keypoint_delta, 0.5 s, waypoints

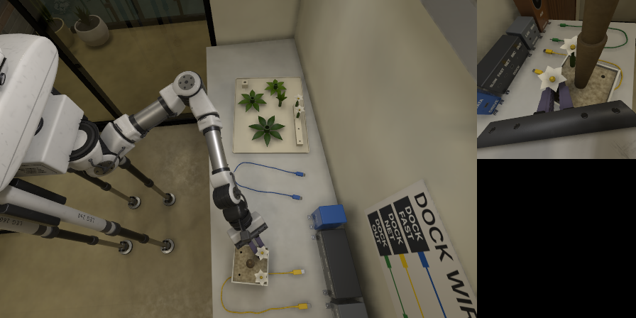R 29 790 50, 44 63 -64, -83 0 -56, 11. Base. Camera 906, -5 90 43, 100 5 0

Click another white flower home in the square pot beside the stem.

R499501500510499507490499494 B500500500
